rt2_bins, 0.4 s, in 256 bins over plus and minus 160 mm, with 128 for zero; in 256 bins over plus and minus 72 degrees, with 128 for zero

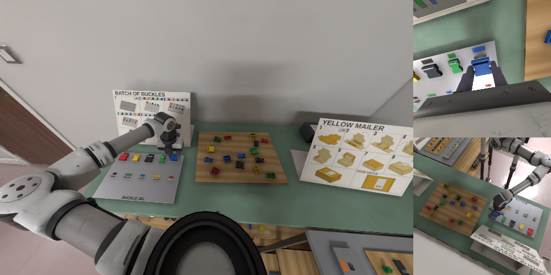R 659 153 56, -1 0 -100, -9 -100 0, 37. Base. Camera 250 -2 625, 69 -1 -73, -2 -100 0

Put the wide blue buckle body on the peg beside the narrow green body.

0 129 129 114 128 128 128 255 128 128 128
